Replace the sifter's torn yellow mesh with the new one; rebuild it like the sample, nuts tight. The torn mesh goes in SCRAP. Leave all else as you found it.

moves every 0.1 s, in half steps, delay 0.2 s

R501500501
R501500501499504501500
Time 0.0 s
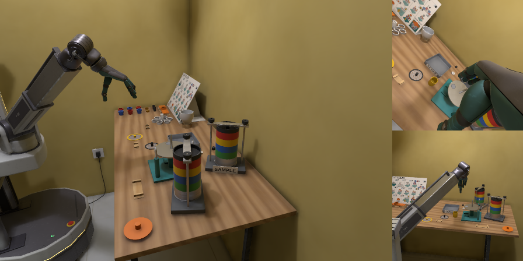C523 R416559485500600500588500548093t515490622i521603619m504605623r487605619l472601598e375523478

R499500501499512504500
R499502504499520507500
R500504506499528510500
R494502524499534513500
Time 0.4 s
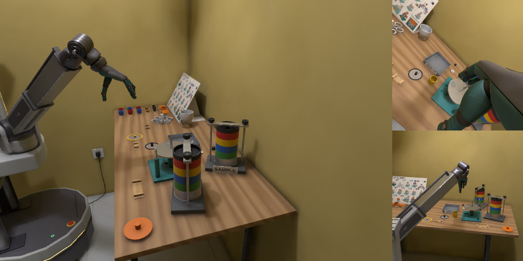C523 R415559485498600500591502542093t515490622i521603619m504605623r487605619l472601598e375523479

R486498552501534514500
R473498575501534511500
R463504587502534510500
R453512592502532510500
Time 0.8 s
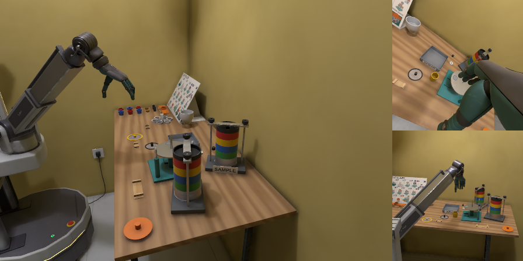C523 R413559492489599502598511519093t515490622i521603619m504605623r487605619l472601598e374522488

R450518589502530510500
R456520573502526507500
R469518553503518505500
R483512531502510504500
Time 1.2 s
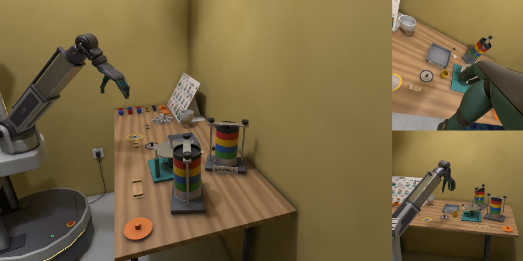C523 R402562511484598506598517496093t515490622i521603619m504605623r487605619l472601598e365524509

R494504513
R500500503
hold
hold
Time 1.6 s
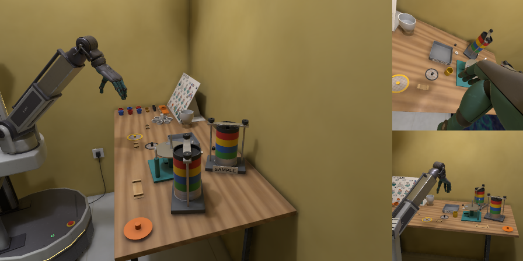C523 R398564517482598508598519489093t515490622i521603619m504605623r487605619l472602598e361526517

hold
hold
R503500503
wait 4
Ri501500500r500493502l500498501
Ri502500500m501500500r500464501l501481507
Rm502500500r501441485l504457503
